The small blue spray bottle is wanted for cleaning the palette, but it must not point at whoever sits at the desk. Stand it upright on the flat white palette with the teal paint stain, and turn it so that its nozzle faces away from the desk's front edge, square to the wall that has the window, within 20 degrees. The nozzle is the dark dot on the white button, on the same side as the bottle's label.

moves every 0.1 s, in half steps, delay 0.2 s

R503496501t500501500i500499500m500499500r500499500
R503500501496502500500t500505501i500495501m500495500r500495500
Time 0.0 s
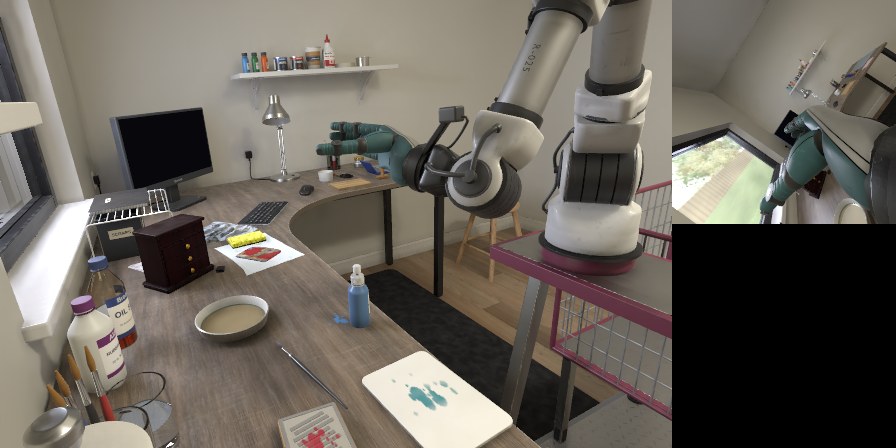C519 R497519404402489515516489598096t515488623i521606624m504606625r487607622e592453392

R501504502488504502500t500504501i500494501
R499512503472508504500t500504501m500495500r500495500
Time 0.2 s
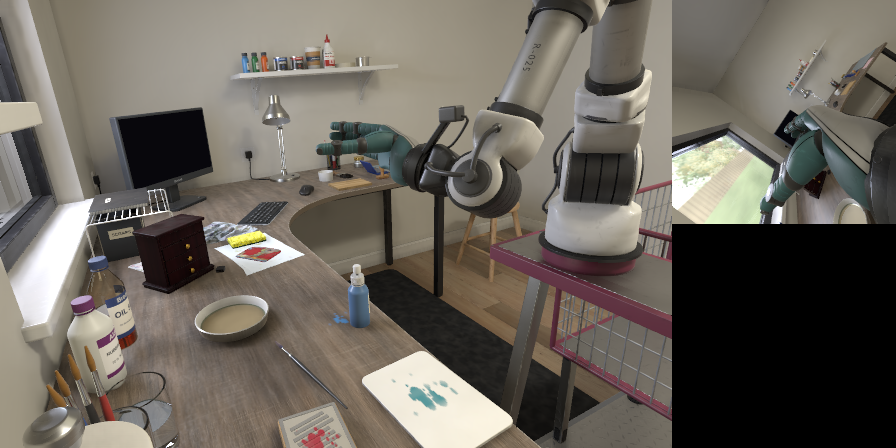C519 R497519404402489516517490598096t515490623i521603625m504605625r487605622e592453392

R499522507456512504500t500506501i500497500m500500501
R498530508441518506500t500502500i499500500m500498500
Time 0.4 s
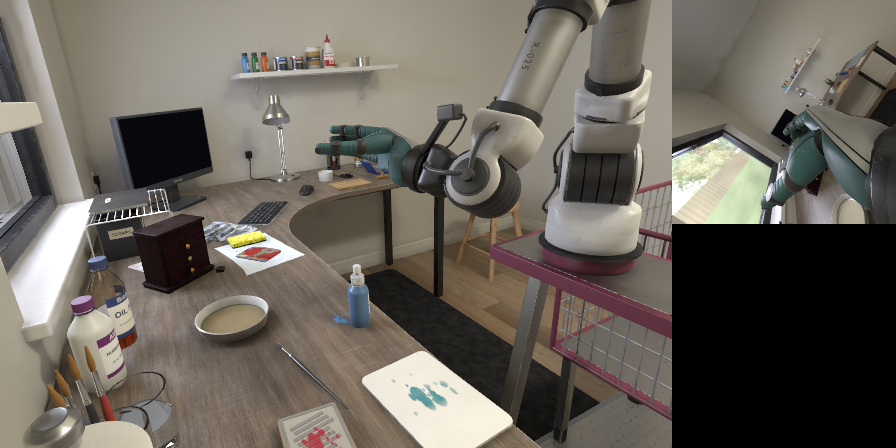C519 R497520405402489518519496598094t515492624i521600625m504602625r488602622e591453392

R496536509429524508500i500501500
R493538508424530511500
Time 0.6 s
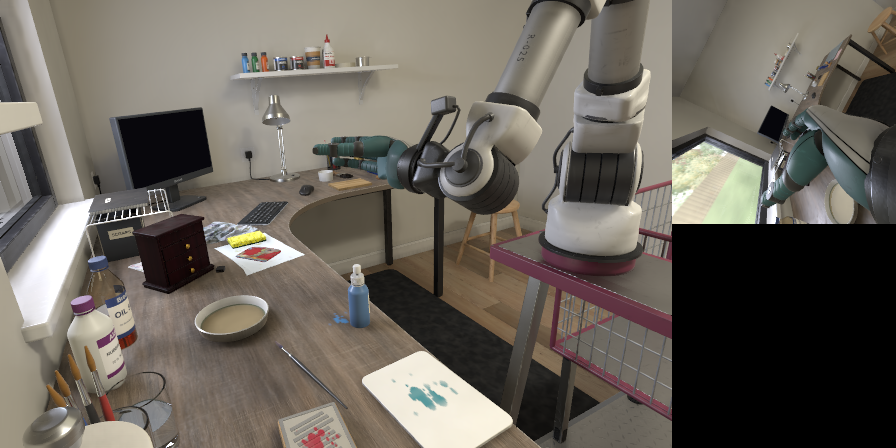C519 R497523406404491525524515596090t515495625i521598625m504602626r488600622e591453393

R493538508423532514500
R493538508424534515500
